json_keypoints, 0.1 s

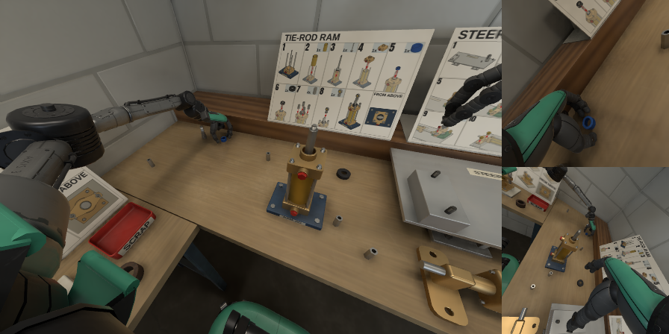R 443 -184 1121, 1 0 -100, 34 94 0, 96, tips 15 -12 123, 24 105 124, 6 106 125, -10 40 66, -22 39 60. L 650 420 837, 1 0 -100, -90 44 -1, 40, tips 15 -20 124, 24 -74 126, 6 -74 125, -10 -40 67, -22 -39 60. Base. Head 24 36. Camera 154 36 1256, 63 33 -71, 40 -91 -7
{"right": {"points": [441.3, -183.6, 1241.0, 422.7, -238.2, 1120.8, 462.3, -129.2, 1121.2], "thumb": [15.1, -12.3, 123.0], "index": [23.8, 105.4, 124.3], "middle": [6.2, 106.3, 125.3], "ring": [-9.6, 40.1, 66.3], "little": [-21.6, 38.9, 59.9]}, "left": {"points": [649.1, 419.7, 956.7, 623.4, 433.1, 836.5, 677.0, 406.8, 836.9], "thumb": [15.4, -19.5, 124.3], "index": [23.5, -74.4, 125.6], "middle": [6.2, -74.2, 125.4], "ring": [-9.8, -40.2, 66.6], "little": [-21.6, -38.8, 60.0]}, "base": [0.0, 0.0, 0.000], "head": [0.420, 0.630]}

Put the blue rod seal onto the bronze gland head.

{"right": {"points": [441.2, -183.7, 1241.0, 422.6, -238.3, 1120.8, 462.2, -129.3, 1121.2], "thumb": [14.9, -12.0, 123.1], "middle": [5.4, 106.3, 125.3], "ring": [-9.6, 40.1, 67.0], "little": [-21.2, 38.9, 60.2]}, "left": {"points": [649.1, 419.9, 957.2, 626.7, 431.6, 837.0, 673.7, 408.6, 837.4], "thumb": [15.4, -24.5, 124.3], "index": [23.5, -68.4, 125.6], "middle": [6.1, -69.2, 125.4], "ring": [-9.8, -40.3, 66.6], "little": [-21.4, -38.7, 60.1]}, "base": [-0.1, 0.0, 0.000]}
